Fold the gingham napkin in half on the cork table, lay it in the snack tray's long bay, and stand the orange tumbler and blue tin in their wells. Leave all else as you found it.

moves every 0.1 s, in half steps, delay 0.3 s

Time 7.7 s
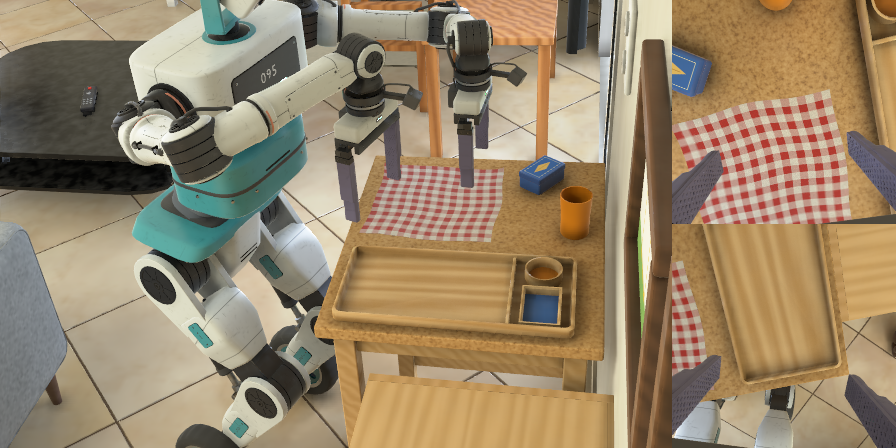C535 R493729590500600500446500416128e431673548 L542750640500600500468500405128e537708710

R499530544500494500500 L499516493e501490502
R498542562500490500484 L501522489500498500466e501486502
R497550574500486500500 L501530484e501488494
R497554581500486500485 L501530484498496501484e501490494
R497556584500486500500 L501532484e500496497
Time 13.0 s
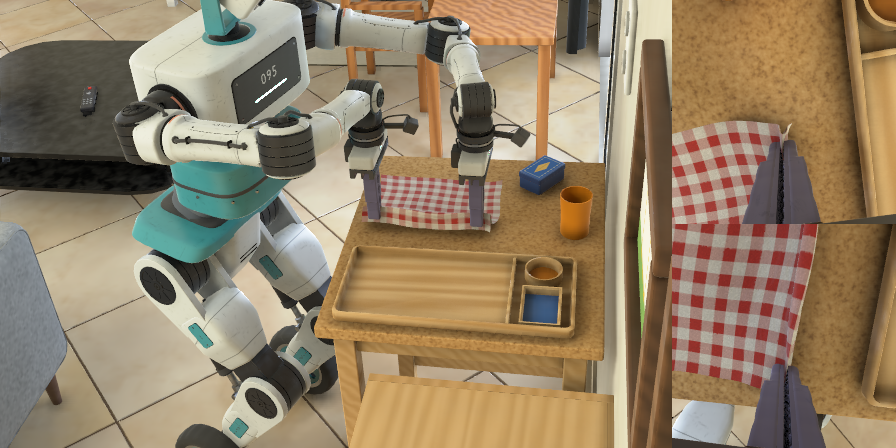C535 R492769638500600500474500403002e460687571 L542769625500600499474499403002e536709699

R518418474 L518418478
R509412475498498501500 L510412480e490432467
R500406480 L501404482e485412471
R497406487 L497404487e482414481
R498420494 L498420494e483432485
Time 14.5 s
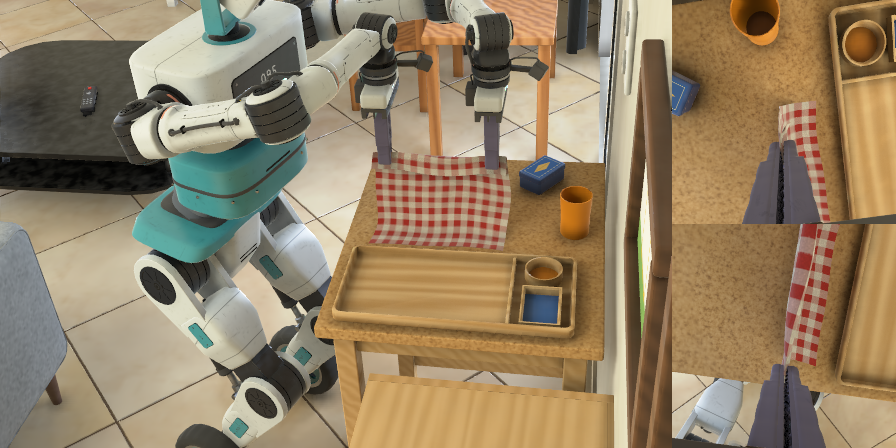C535 R500746642499600500477499403002e462677579 L550746630500600499477499403002e537691705

R505540529 L508540529
R504526518 L505526519
R502512509 L502512509
hold
hold
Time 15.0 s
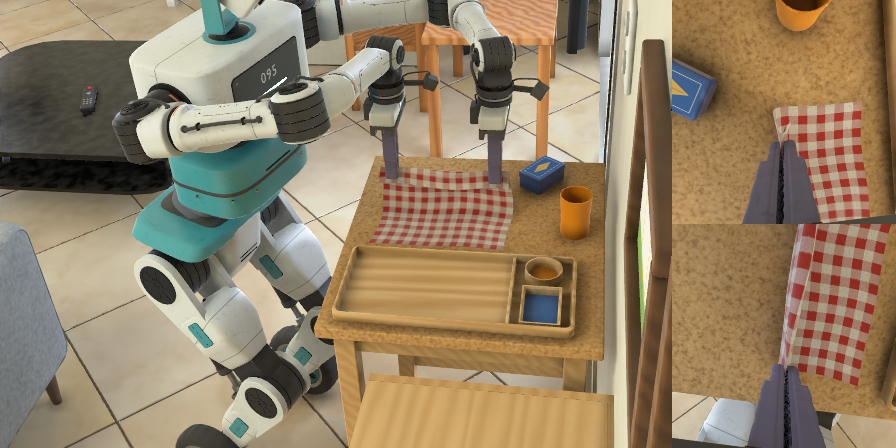C535 R502760652499600500477499403002e467684587 L552760640500600499477499403002e538697714

hold
R497510487 L497510487503500500500
R495522471502500499500 L495522474
R492532461 L493532465502498499500
R488536459 L492536463
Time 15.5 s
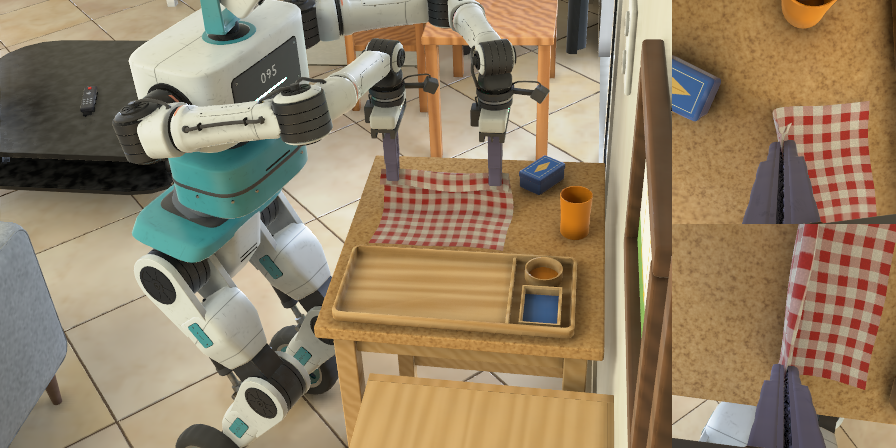C535 R502761653500600500477500403002e467684588 L552762641500600499477499403002e538698716

R489538460 L489538463
R491540466 L491538466
R494540477 L494538477
R497536487 L499536488
R499534496 L499534496
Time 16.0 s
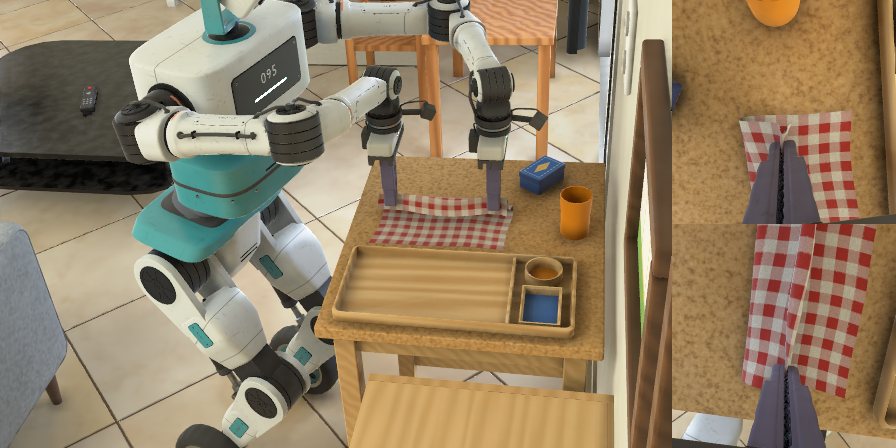C535 R500771642500600501477501403002e464688578 L550771632500600501478501403002e538701706

R500530500499500498519 L499528498500500500520
R500518497 L499516496
R497504492500500500535 L499506493500500500536
R496504485 L497504487
R496504482500500500540 L495504484498500501533
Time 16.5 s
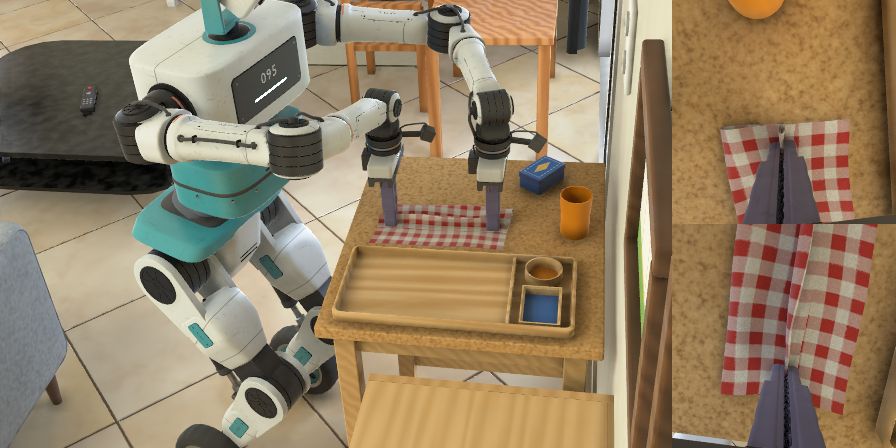C535 R500780640501600500477500403002e464693576 L549780629500600501478501403002e537706702

R495504481500500500521 L494504482
R495504481 L495504481500500500500
R497504480 L495504481
R496502482 L495502484
R497488487 L497488490
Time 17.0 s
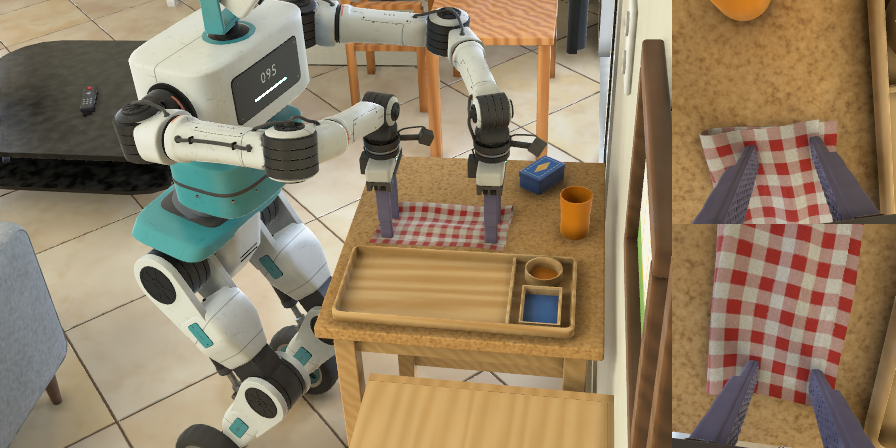C535 R499780636501600501477501403053e462693573 L548780625500600500478500402054e536706698

R500472497498500501490 L500472500500500500490
R506460523500500500492 L504458522500500500492
R511458550500500500481 L511456547500500500480
R516474566e527486555 L518474565
R518496572e530496565 L518496572
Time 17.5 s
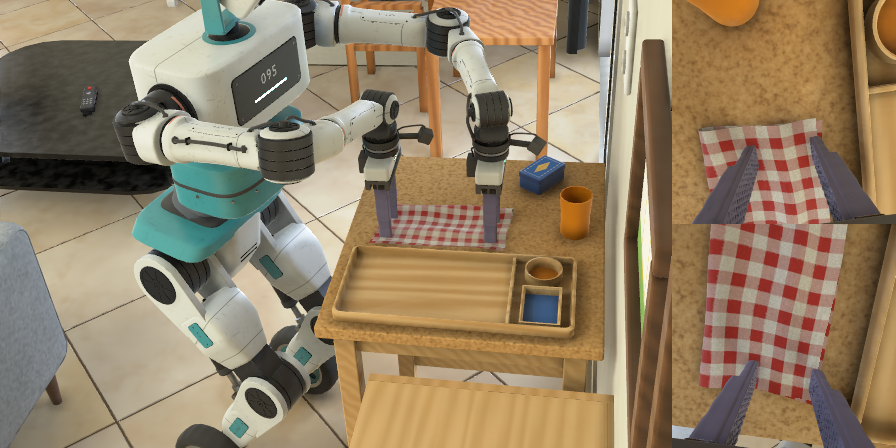C535 R498776634501600500477500403053e461691571 L548776623500600501478501403054e536705697

R514512560 L514512560
R509518541 L509518541
R505512519 L505514519
hold
hold
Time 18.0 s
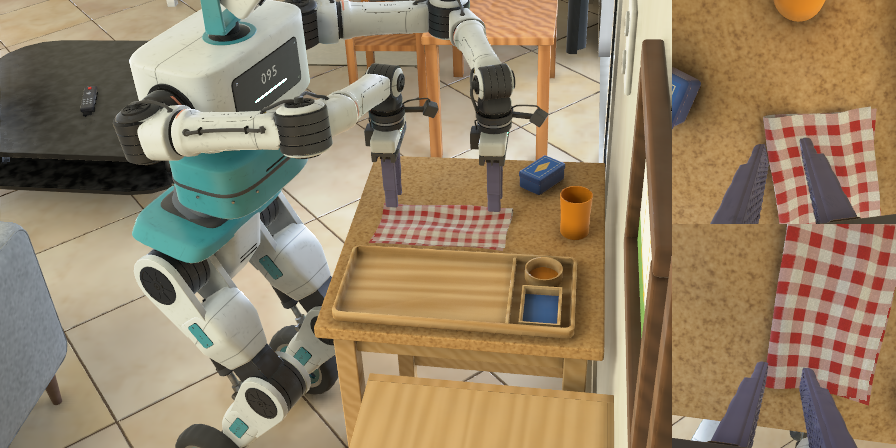C535 R502773651500600500477500403034e467689585 L552773640500600500478500402034e538703712

hold
hold
hold
R501520504498500501500 L513516500496500501500
R502536509495500504500 L524532502494502502500
R502532509 L517532502
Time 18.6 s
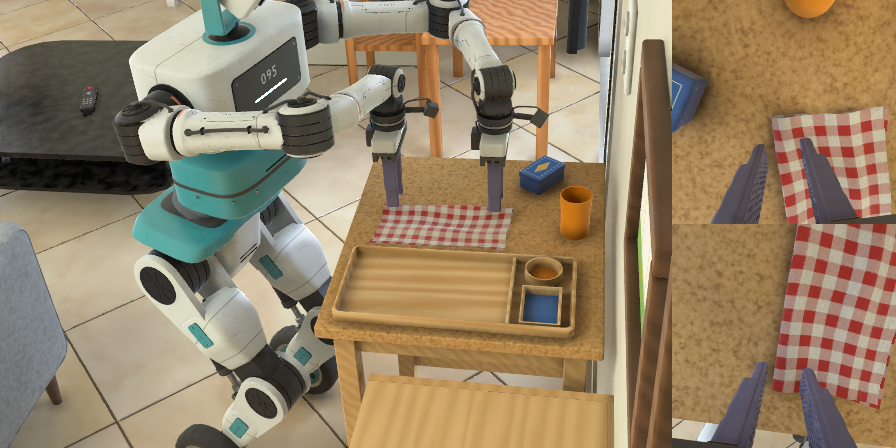C535 R502774652501600500477500403034e468690587 L552774641500600501478500403034e538704714

R500518500497500500489 L504520499498500501489
R498508494 L498508491
R497504490500500500478 L497502490499500498477
R499504486 L496502488
R499504488502500499481 L499502488500500500494e500496487
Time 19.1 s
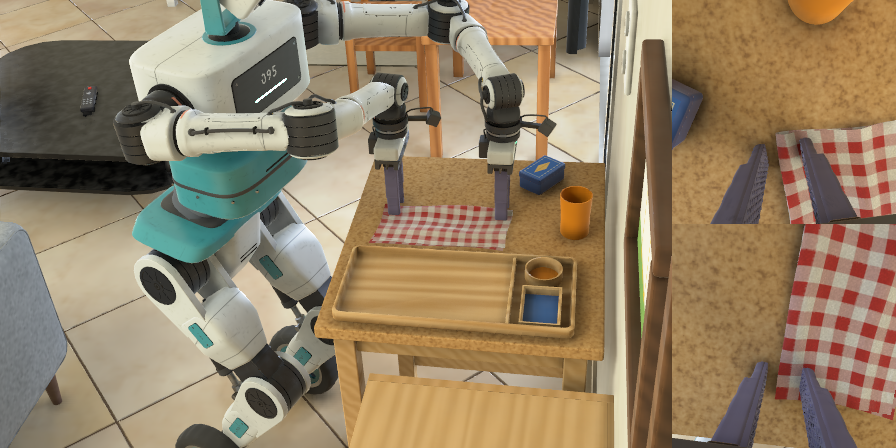C535 R503780654499600497477497403034e470694591 L555780641499600498477497403034e538707715

R496504485 L497502487500500500494e501496484
R495512484 L497508487e500500487
R495512486
R496512488 L499508493
L499508496500500500490
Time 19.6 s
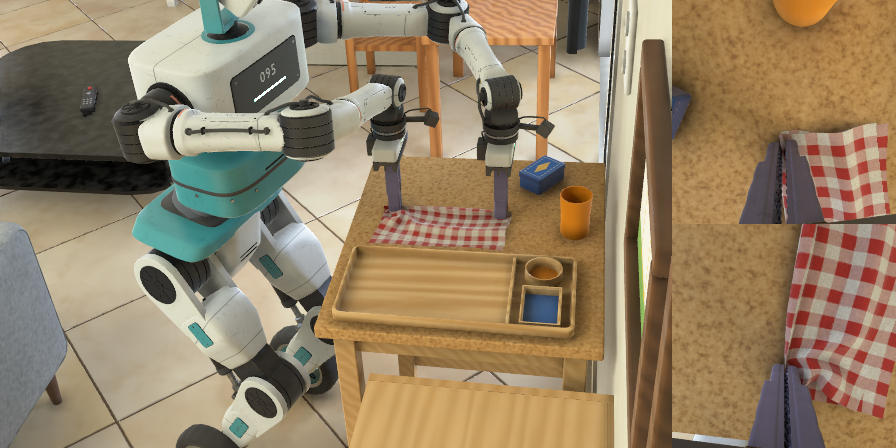C535 R502779651500600499477499403002e468693587 L554779638500600497477497403006e538706712

hold
L500510500501500502500
L500508500
R497508490 L500506500
R497502490 L500498500
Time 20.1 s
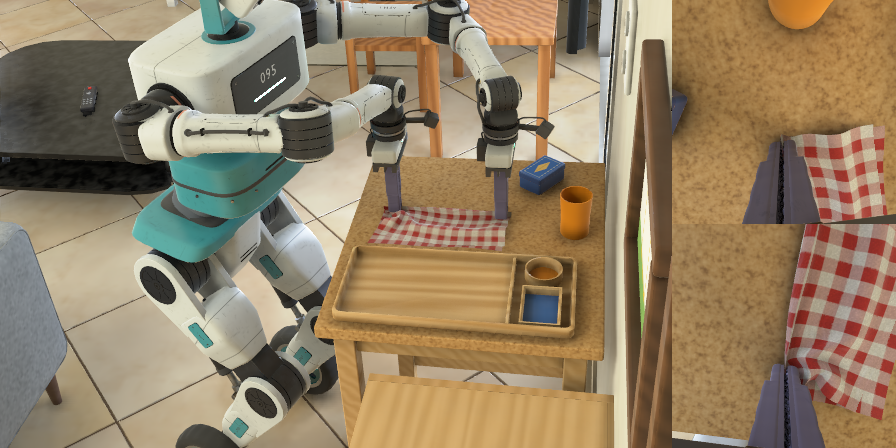C535 R502779651500600499477499403002e468693587 L554779637500600497477497403002e538705712

R497482492 L500480500
R497458492 L500458497
R496432485 L497432487497500500500
R492418473501500502500 L492416473496500498500
R489412463 L489410463494500499500
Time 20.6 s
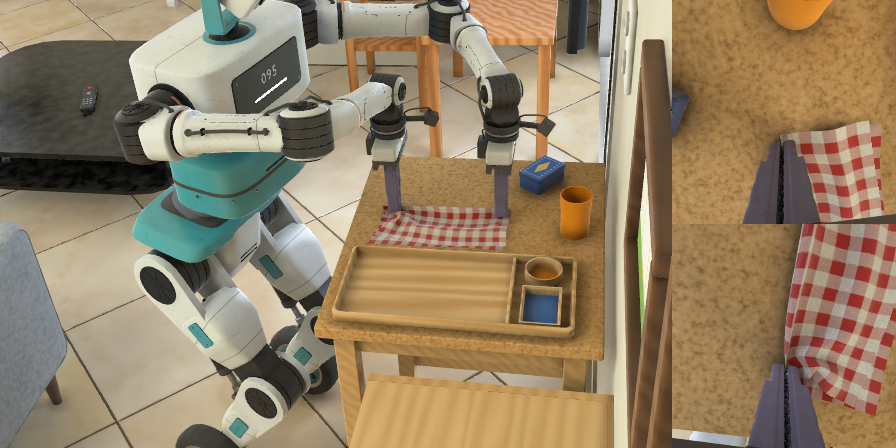C535 R502776649500600498477498403001e468692586 L554776637499600498477498403002e538705712

R490412457503500500500 L488412456494500499500
R489416450 L487416451493500498500
R486422443 L484422444493500498500
R483440430501500502500 L482438431489500499500
R480460416 L478458416486500498500
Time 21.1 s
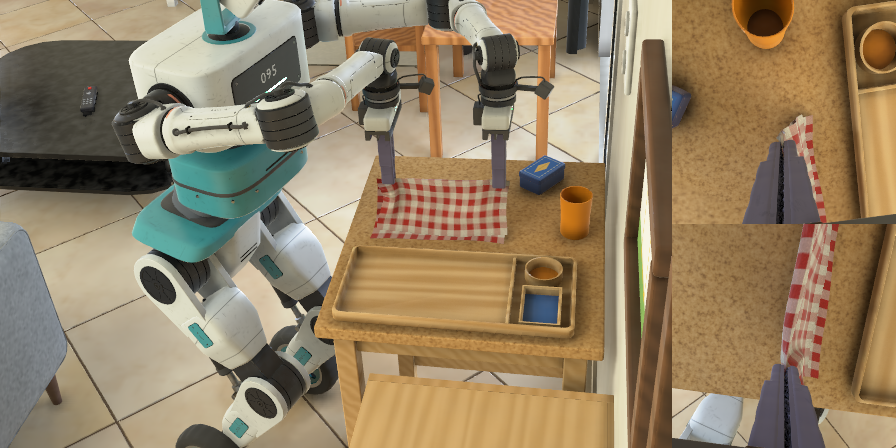C535 R499751639500600500477500403001e460679575 L552751627500600492477492403002e537694705

R480478406e444492437 L476478407483498498500
R479494408 L474494408483498498500
R481518424 L478518423480498498500
R487540441 L485540441479498496500
R490552455 L488554456483500498500
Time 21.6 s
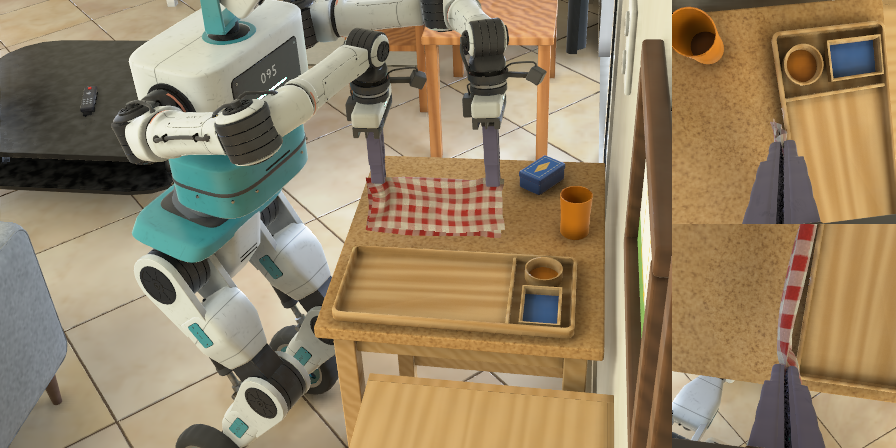C535 R494741616500600501477501403001e446676558 L545740604502598480478481404002e534690690

R491558459 L491558459487500500500
R490560455 L487560454492500499500
R489560450 L487560451
R487556451 L487556451
R487550451 L489550450
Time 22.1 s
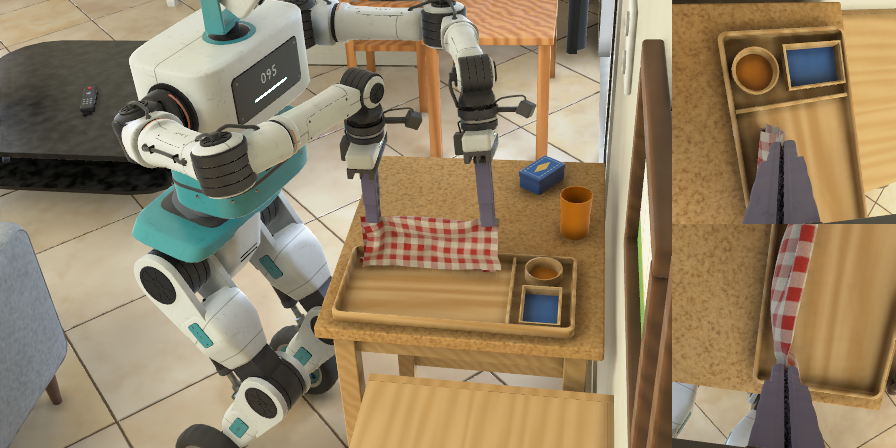C535 R491753603500600500478500403001e439682550 L542753591504595468478469407002e534697688

R490542455e470516481 L490542455
R490536457 L491536459
R490530462 L490530462
R491526466500502500516 L491526466500500500516
R494516477 L494516477
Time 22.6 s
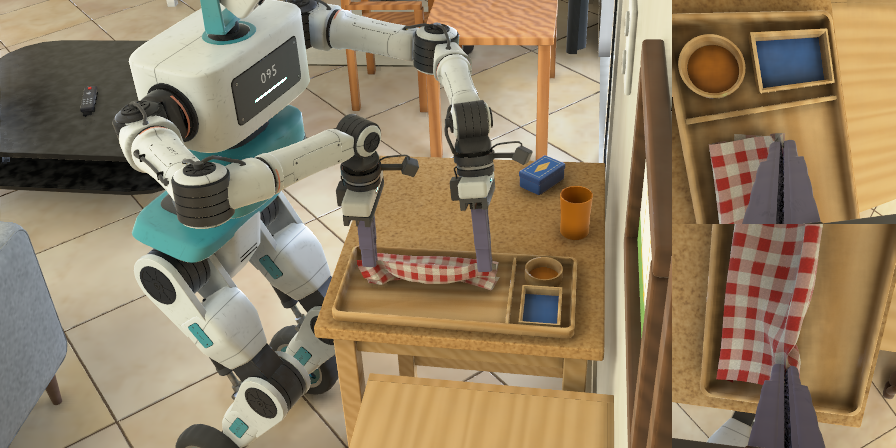C535 R488767590500600500477500403001e431690544 L539766578504594467478469408002e528704676

R497508487 L497506487
R498502491 L499502493
R499502493 L497502492497500500500
R497504490 L496502488496500501500
R496506485 L496500482491498502500
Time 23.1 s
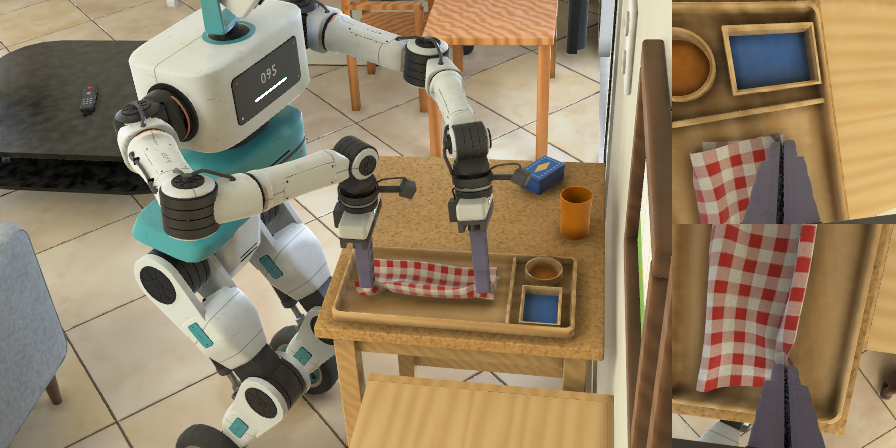C535 R486772583500600501477501403018e425693541 L537771571504594467478469408018e522706667

R494512479 L493504472488500504500
R495520474 L494510469487500503500
R496524478 L493514472488500501500
R495522484 L494514479491500502500
R498512491 L499510488
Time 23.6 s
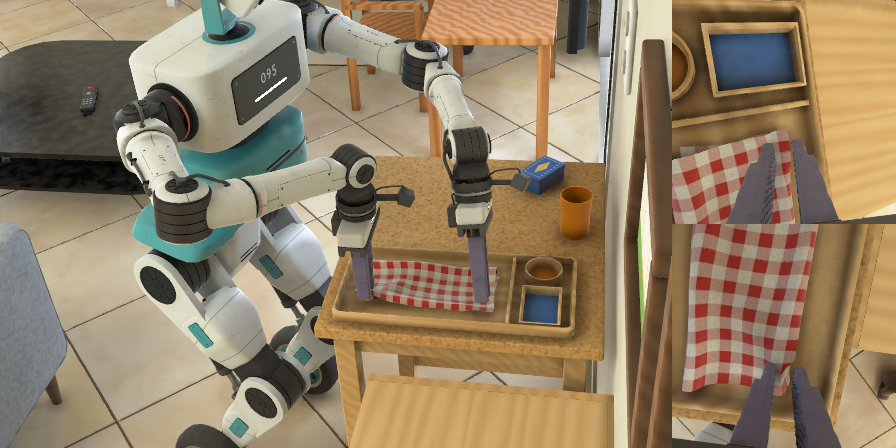C535 R485775578500600501477500403017e422694539 L536773565502591459479461410018e522709667

hold
L500500500
hold
hold
hold
R500468500 L500468500
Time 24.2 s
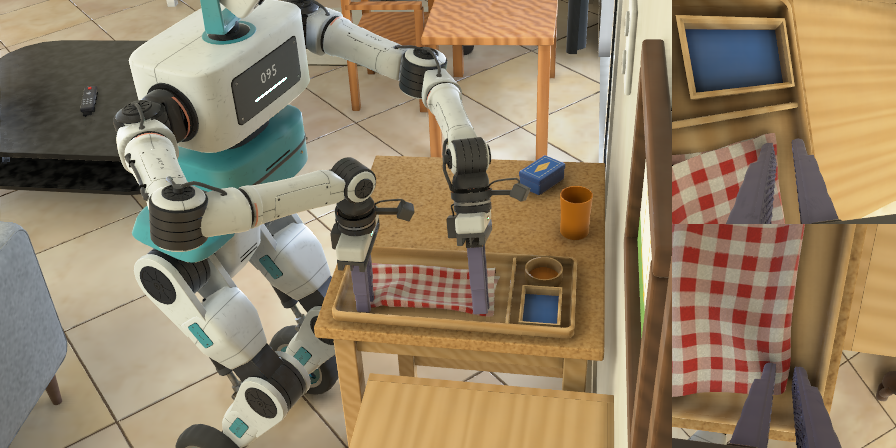C535 R485777576500600501477500403018e421696539 L535775563502590456479457412018e521711666

R497438500500500500503 L502438503498498501505
R490434500 L514434517499484506500
R486448501500504500509 L526448530500468510514
R483464501500506500500 L534464537499454516500
R480476500500508500505e483482498 L536476540499444518509
R477482500500508500500 L539482543500438520500
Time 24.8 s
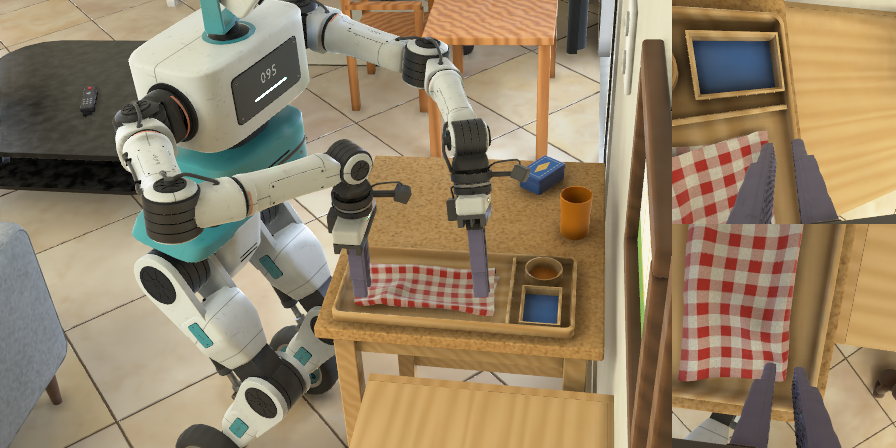C535 R484767576500600500477500403020e419692538 L537765564503590456484456411019e523706668

R477482500500508500506 L541482546499438521509
R476482501500508500500 L541482549499438521500
R476482501500510503505 L541482549500438520508
R474484500500508503500 L541484549500438520500
R477484500500508500505 L541488549499438521509
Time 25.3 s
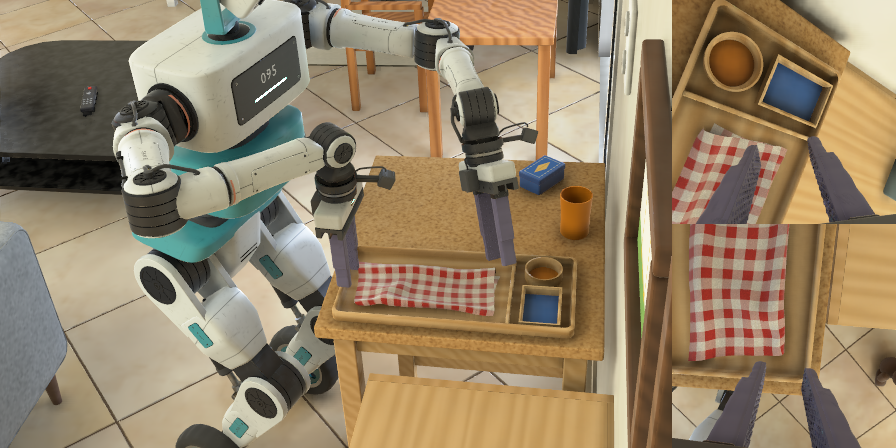C535 R478760576500600500470500405037e414688537 L547757576510590458538458418050e529702678

R477484500500508500500 L540490548499438521500
R477484500500508500509 L540490548499438518505
R476486501500508500500 L540490548498438517500
R476486501500508500511 L541492549495438516504
R476486501501508502500 L545496551493438513500
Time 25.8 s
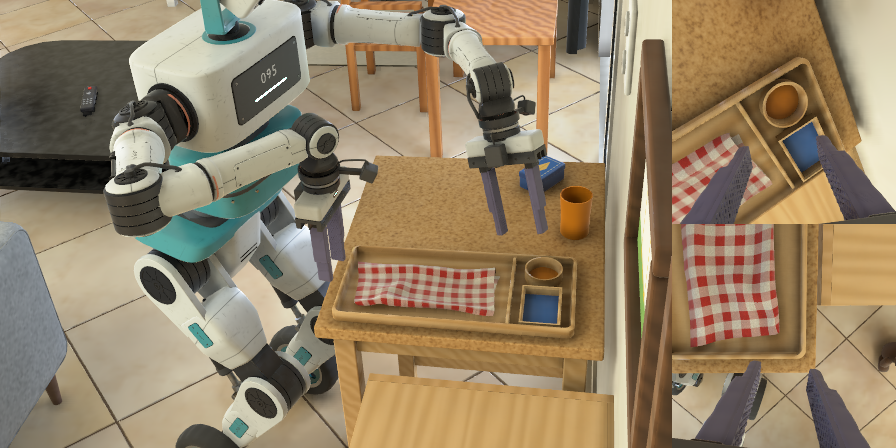C535 R471755576500600500462500407047e408686536 L558753589515592465584469456067e533699686

R474488500501508502510 L545500551491438512503
R474490500500508500500 L542502551491436512500
R476490501500508500510e486500501 L542504551491436512503e506494531
R476490501500508500500e478494502 L541506549491436512500
R474492500500508500509 L543506548491438512503
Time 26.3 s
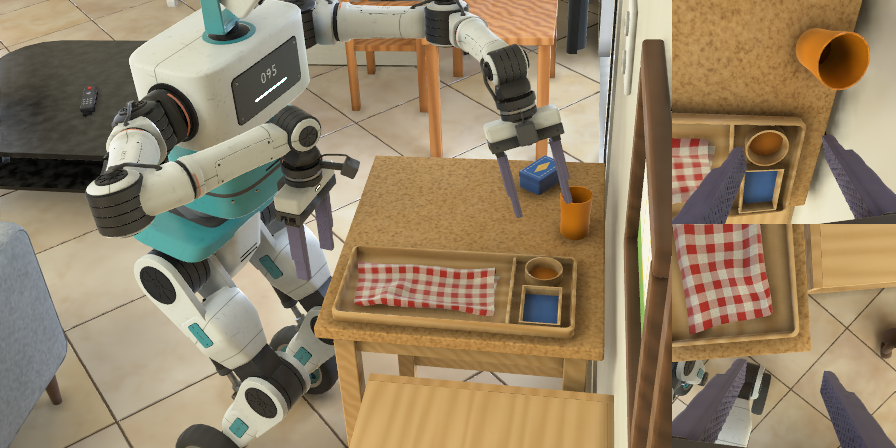C535 R465751576500600500455500411077e401686536 L570751603521593470597482514079e536698695

R477490500501508502500 L538506546493442511500
R478492502501508502503 L533504543493446511500
R484494499 L526504533495460506500
R490496500498502501500 L516502521497476502500
L506502508498488501500
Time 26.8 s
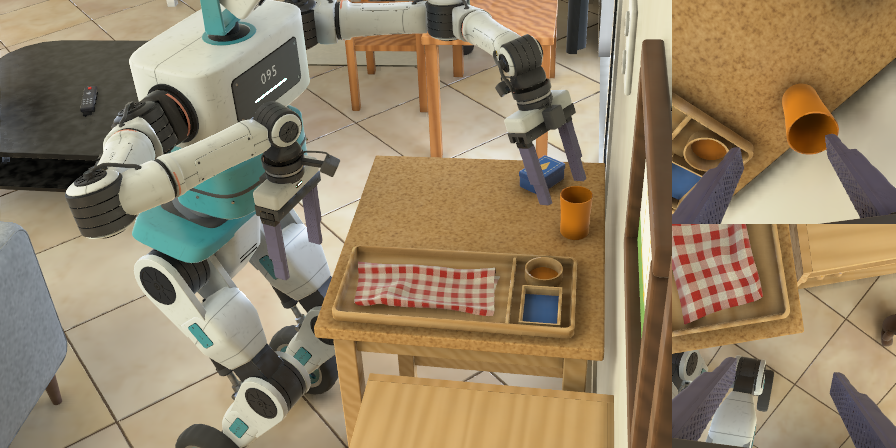C535 R457748577500600501448501415100e394685536 L582753618527594478570497571085e537699703

hold
L500500500
hold
L502502499500500500496
L509522495
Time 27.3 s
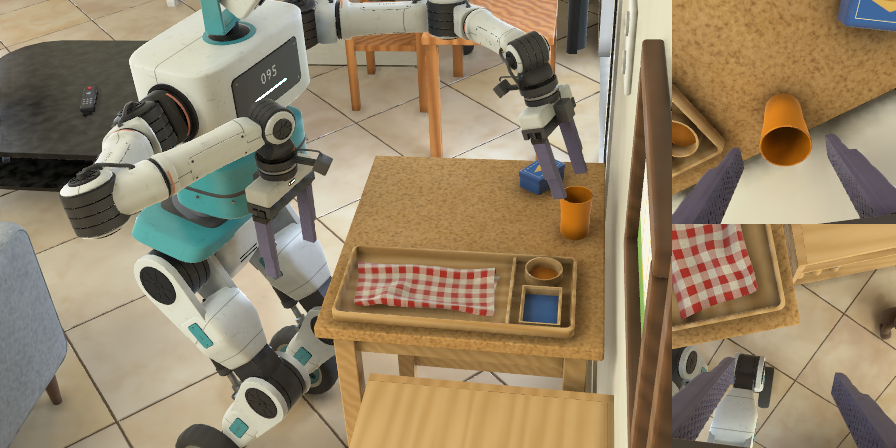C535 R455748577500600500446500416099e393685536 L585753622528594480557500582085e537699704

L515544491500500500490
L517552489
L515550491500500500492
L514542492
L509534493
L505518496
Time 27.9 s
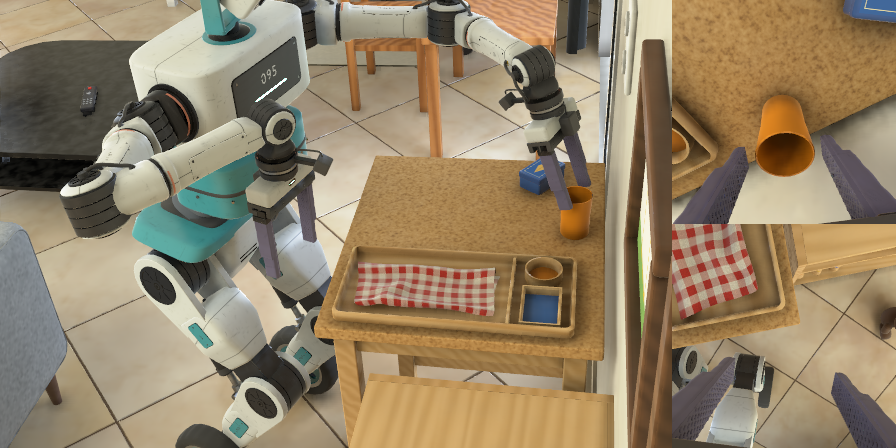C535 R455748577499600500446500416099e393685536 L587761620528594480557500582075e537702702

L502504499
hold
hold
L500500500500500500497
hold
hold
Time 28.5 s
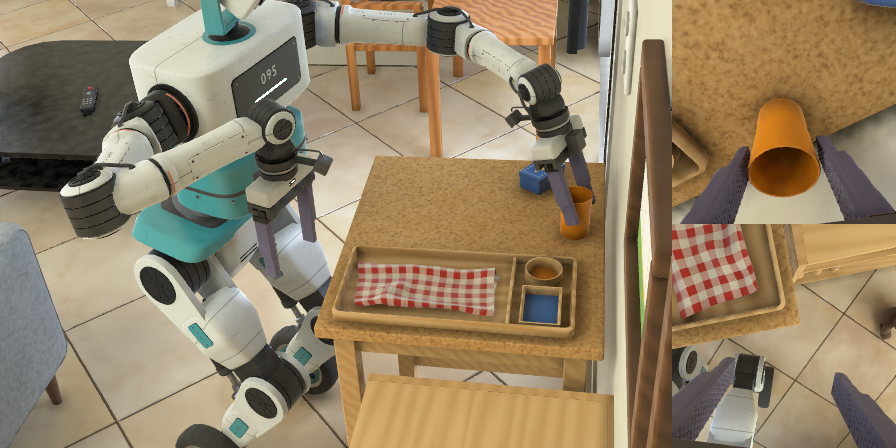C535 R455748577499600500446500416099e393685536 L590768619528594480557500582067e536706699

L500500500500500500497
hold
L500500500500500500497
hold
L500500500500500500497
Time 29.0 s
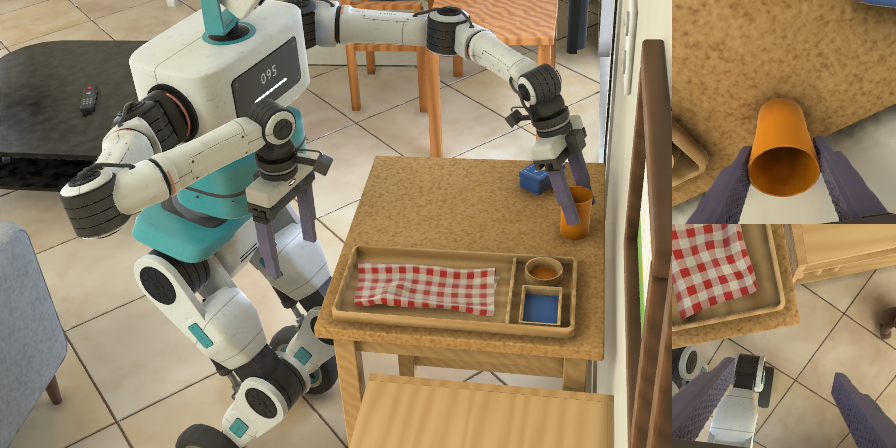C535 R455748577499600500446500416099e393685536 L590768619528594480557500582061e536706699

hold
L500500500500500500497
L500496500
L500472500
L496448495
L483442475
L469450451
L460468432
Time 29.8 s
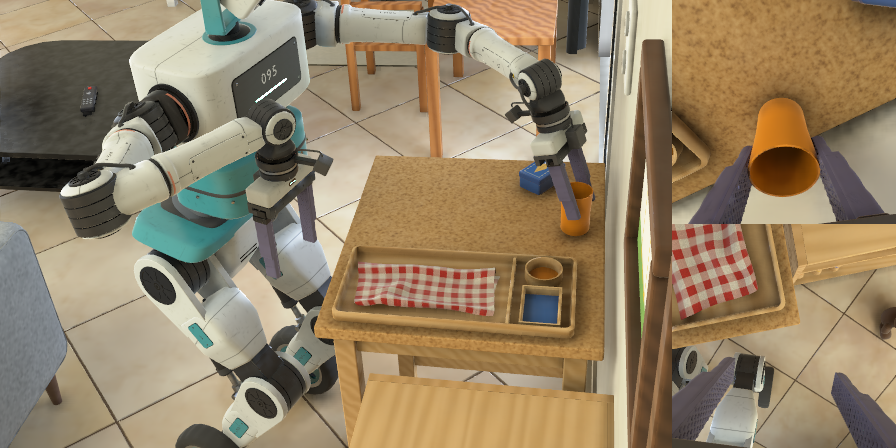C535 R456748577499600500446500416099e393685536 L590764619528594480557500582058e536705699

L453488423
L450498420
L451498421502500499500
L456502430
L463508443
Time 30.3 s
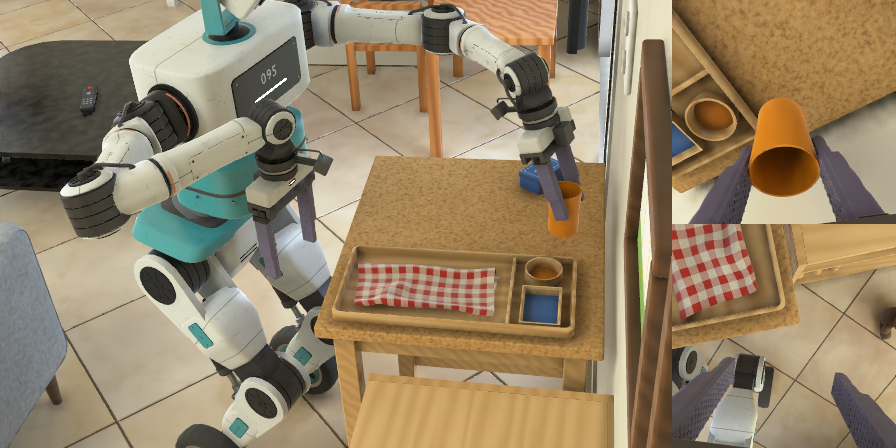C535 R455748577499600500446500416099e393685536 L580755603528594480557500582058e533699687

L473514455
L479514466
L488508481
hold
L500500500
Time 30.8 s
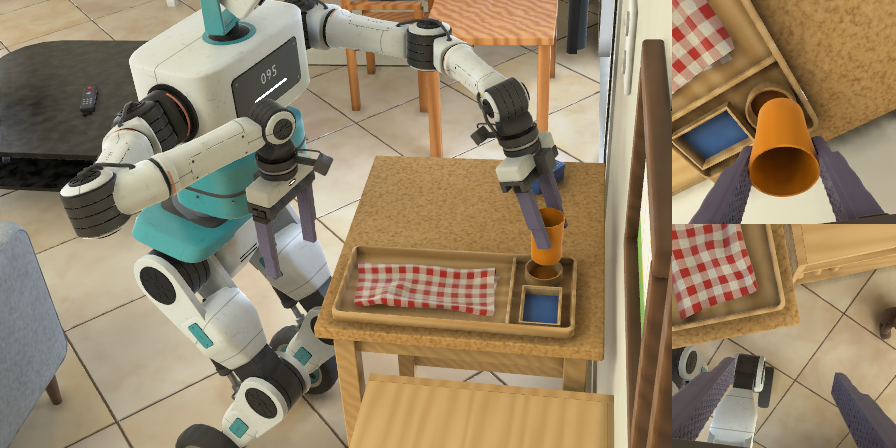C535 R455748577499600500446500416099e393685536 L570757586528594481557499582058e525699670

hold
L500504500
L503518500
L503530500
L501532502
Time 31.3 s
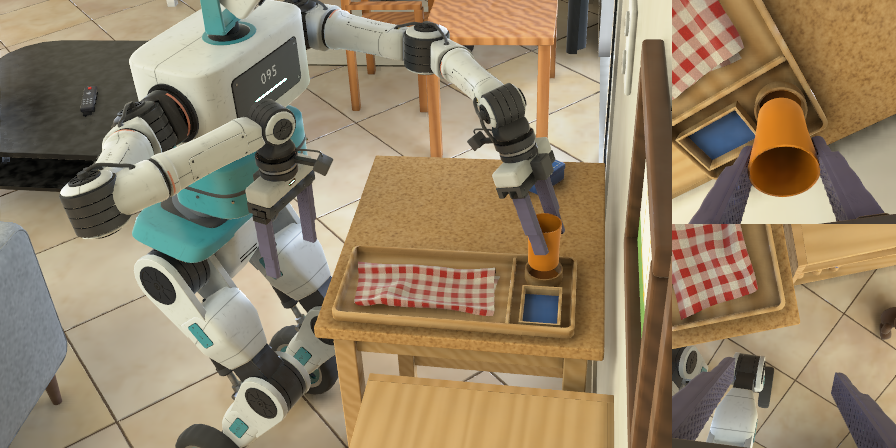C535 R455748577499600500446500416099e393685536 L569758585528594481557499582058e523699668

L500530503
L501524502
L502518499500500500520
L500510500
hold
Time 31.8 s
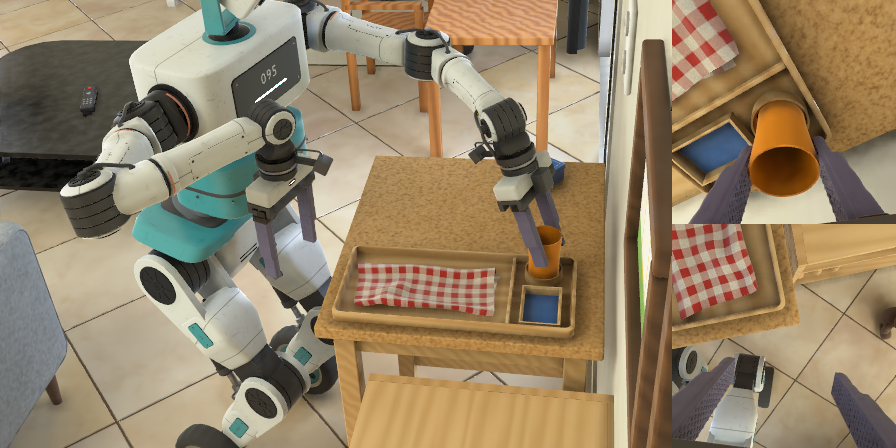C535 R455748577499600500446500416099e393685536 L569765585528594481557499582058e523703668

hold
hold
hold
L500500500
hold
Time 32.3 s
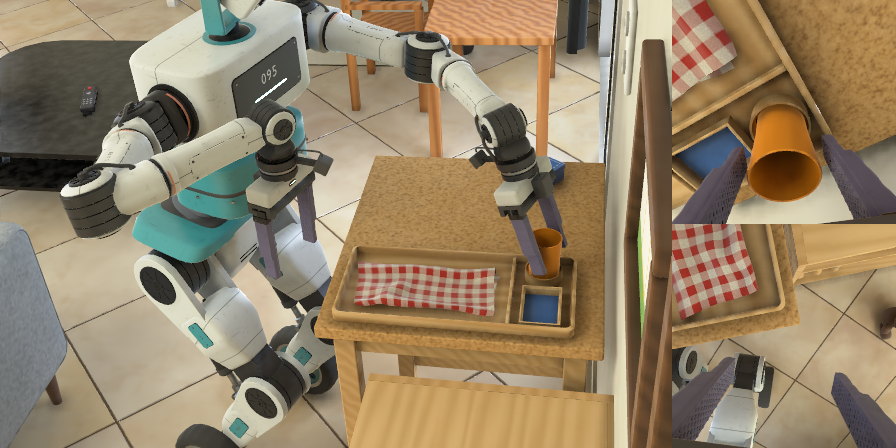C535 R455748577499600500446500416099e393685536 L569767585528594481557499582078e523704668

hold
L492472506
L483442514
L480424526498494501500
L482426542500488503500
L497452571501470507500
L514484596501452512500
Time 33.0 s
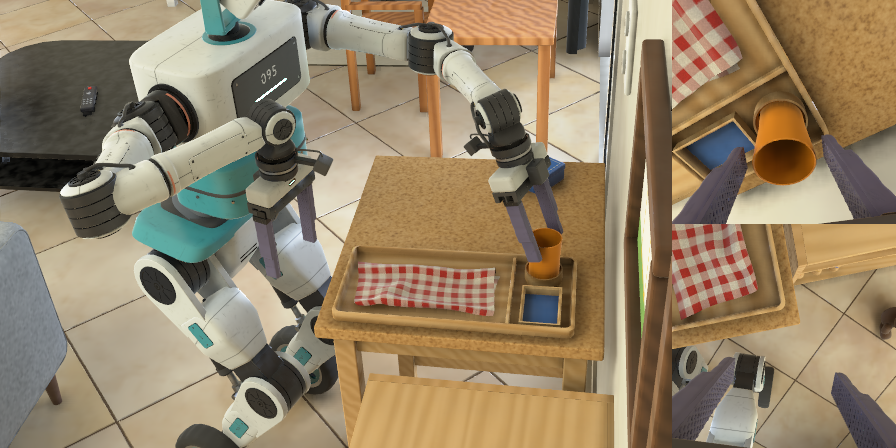C535 R455748577500600500446500416099e393685536 L566757588529594481556500583078e527699673

L521504608501448512500
L521512608501448512503
L520518606502446509500
L520522606502444506504
L520524606502444503500
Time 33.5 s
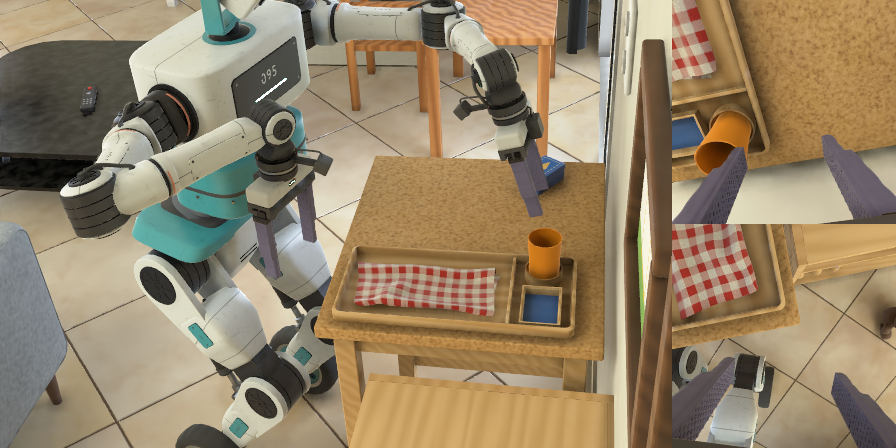C535 R455748577499600500446500416099e393685536 L568751610527596490524503597078e533696687

L520528604504446502505
L519532602504446502500
L519530602503446500500
L518528598503450500500
L516526589503456500500
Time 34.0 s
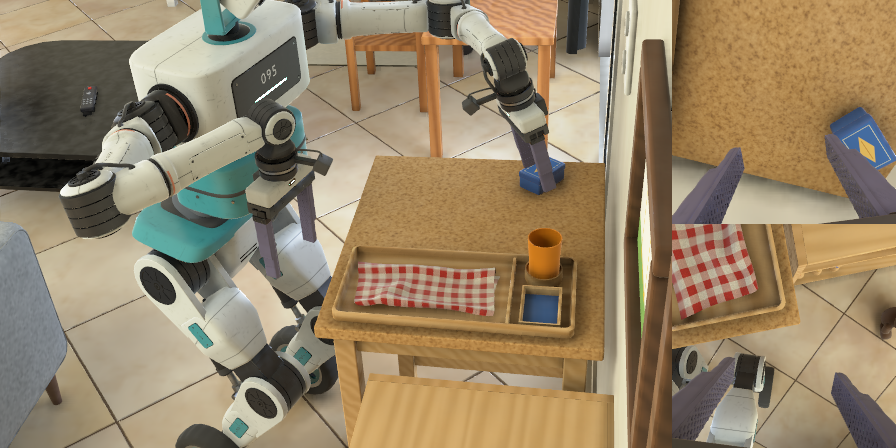C535 R455748577500600500446500416099e393685536 L573758639525597505472502596084e538700706

L512520564501466502500
L508512542501478502503
L503504520501490502500
hold
hold
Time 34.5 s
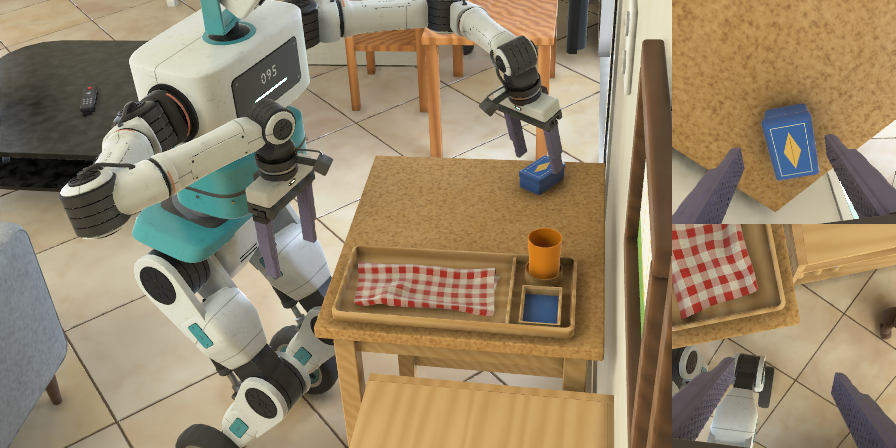C535 R455748577500600500446500416099e393685536 L577765663520597516435501576084e537704722

L500500500502500499500
L500500500
L499500498500500500500
hold
hold
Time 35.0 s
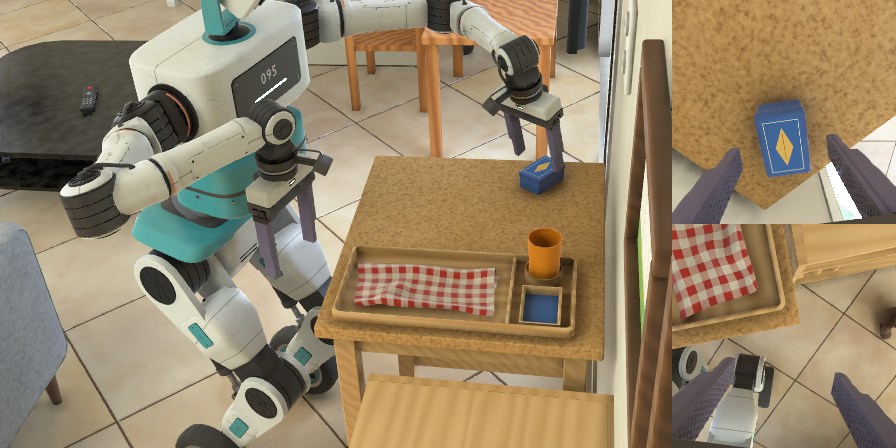C535 R455748577499600500446500416099e393685536 L577765664519597517434500575087e537704722

L506520505500500500492
L510540510500500500483e499506506
L510544510e500508503
L508532507
L502518503
hold
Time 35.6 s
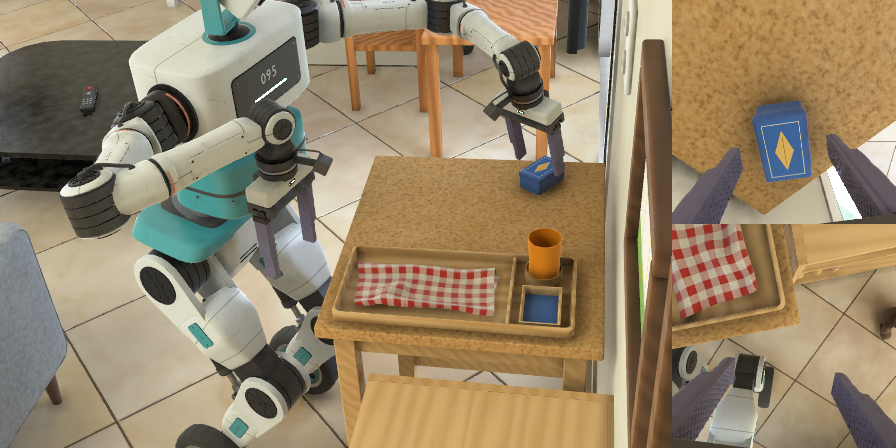C535 R455748577499600500446500416099e393685536 L579770665519597517434500575071e537705723

hold
hold
hold
L500500500500500500480
hold
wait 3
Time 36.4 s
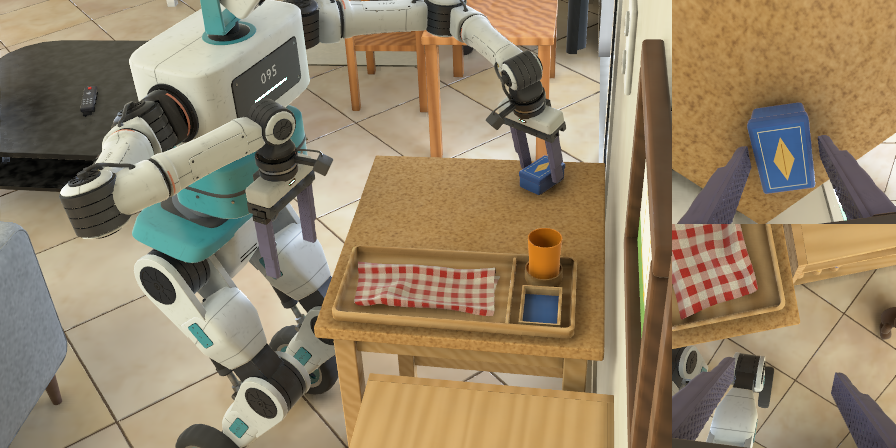C535 R455748577499600500446500416099e393685536 L579774665519597517434500575070e537706723

hold
L500486497500500500493
L499458496500500500504
L494442489500512500500
L490442480500534500500
L488448474500548500500
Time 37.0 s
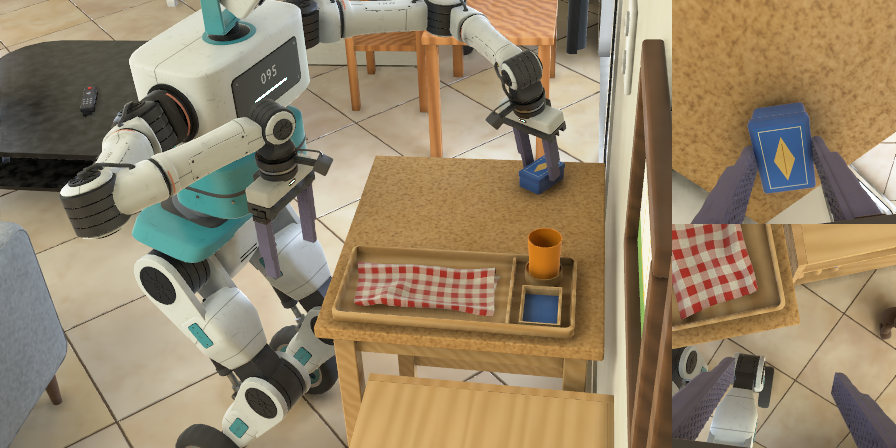C535 R455748577499600500446500416099e393685536 L579773665519597517434500575055e537706723

L485450468500556500500
L482450464500558500500
L480452462500558500500
L482458464500560500500
L480468465500560500500
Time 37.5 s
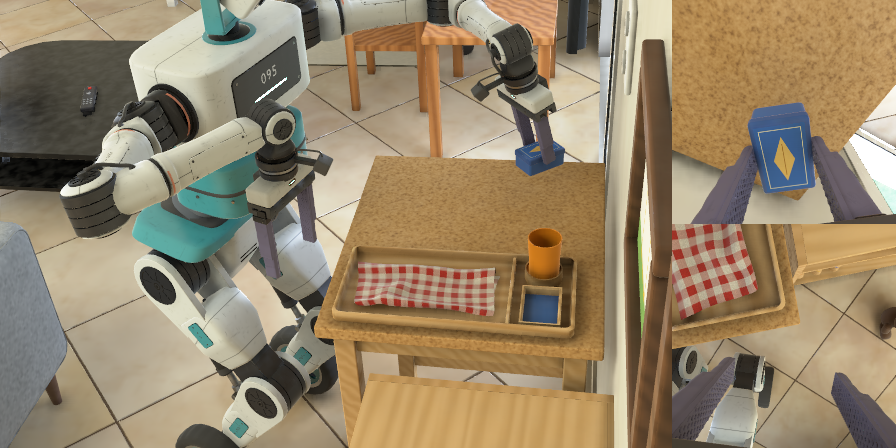C535 R455748577499600500446500416099e393685536 L577758659524597509462500593055e537700724

L480474465500558500500
L479480463500558500500
L478488462500560500500
L479494463500560500500
L479498466498556501500
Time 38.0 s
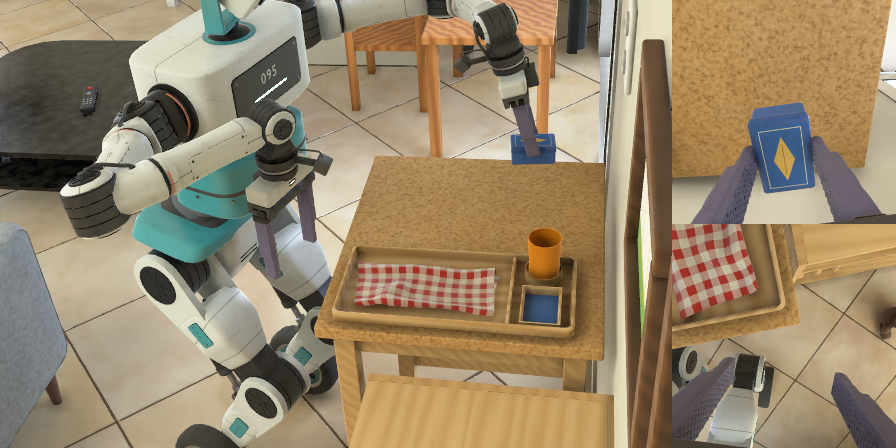C535 R455748577499600500446500416099e393685536 L571747648525597494523500597055e537696724

L480500468498554501500
L482500474500546500500
L487500480500532500500
L493500488500518500500
hold
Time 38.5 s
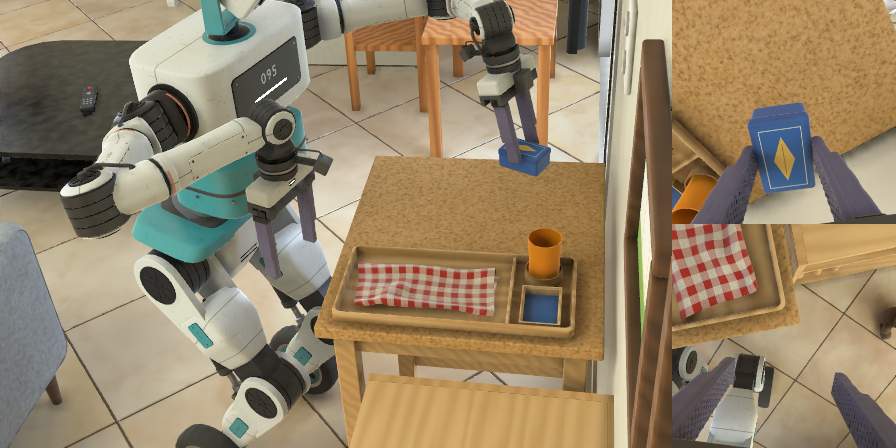C535 R455748577499600500446500416099e393685536 L565746639519597483567500574055e537697723

hold
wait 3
L500498503
hold
hold
L500500500
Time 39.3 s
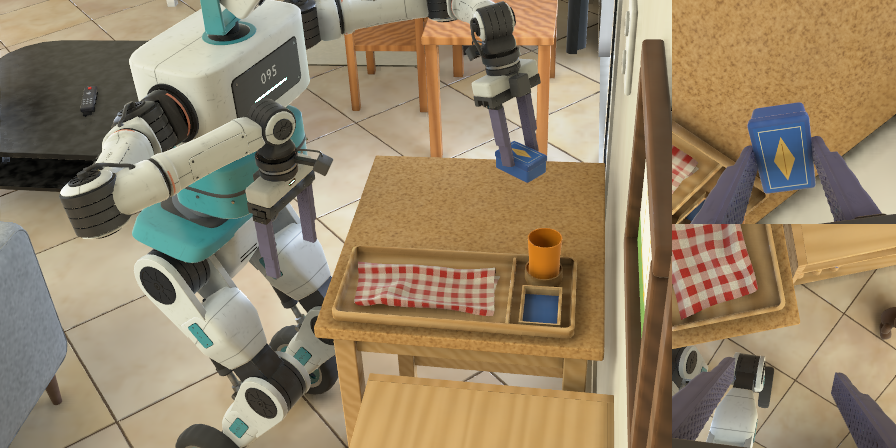C535 R455748577499600500446500416099e393685536 L564746636516597480578500563055e537697721

hold
B500500499
B507500489
B519500472
R500502497 L501502494 B529499457
B533498453
R499500498502502499500 B528499460
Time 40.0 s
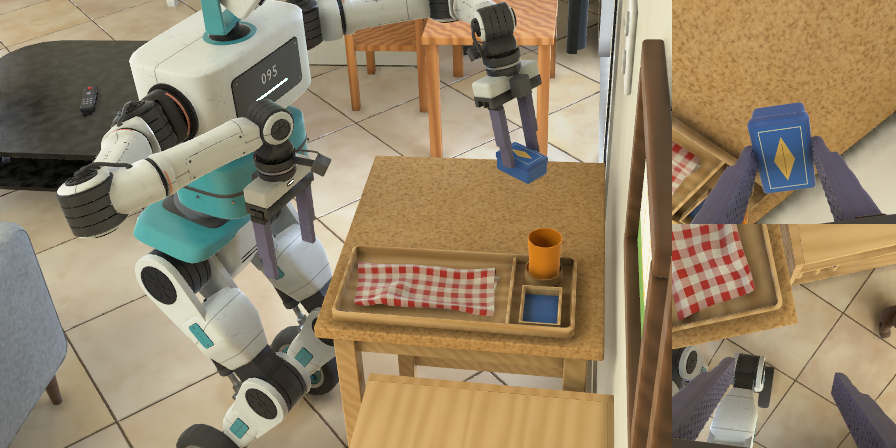C535 R455747574500600500443500418099e391685535 L565745630515597479580500560055e542697715

B516500476
R500498503500500500500
L499496506
hold
hold
